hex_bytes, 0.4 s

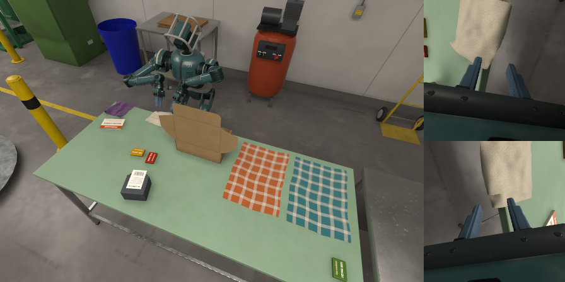R -384 1007 1282, -3 73 -68, -26 -67 -70, 44. L -268 1004 1240, -43 73 -53, 27 67 69, 44. Base. Camera 1857, 2 74 68, 100 -2 0

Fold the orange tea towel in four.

7659EB5BCA1D7CB86099B74E6115C85E47C579299C800800800
